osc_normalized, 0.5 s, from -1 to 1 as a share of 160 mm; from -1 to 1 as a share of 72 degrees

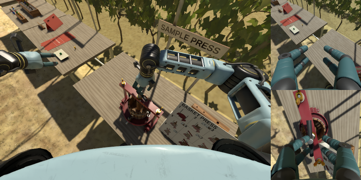R 409 -56 363, 5 3 -100, 52 -86 0, 30, tips 18 -23 131, 19 23 131, -19 23 131, -19 -23 131. L 522 402 479, 77 0 -64, 0 -100 0, 40, tips 19 28 131, 19 -28 131, -19 -28 131, -19 28 131. Base. Camera 122 1 825, 52 -3 -86, -5 -100 0

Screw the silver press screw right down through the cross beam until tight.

[-0.066, -0.707, 0.119, 0.226, -0.262, 0.180, 0.10, 0.000, -0.063, 0.000, 0.000, 0.062, 0.000, 0.000, 0.063, 0.000, 0.000, -0.059, 0.000, -0.001, -0.011, 0.004, 0.000, 0.000, 0.000, 0.29, 0.000, 0.000, 0.000, 0.000, 0.000, 0.000, 0.000, 0.000, 0.000, 0.000, 0.000, 0.000, 0.000, 0.000, 0.000]
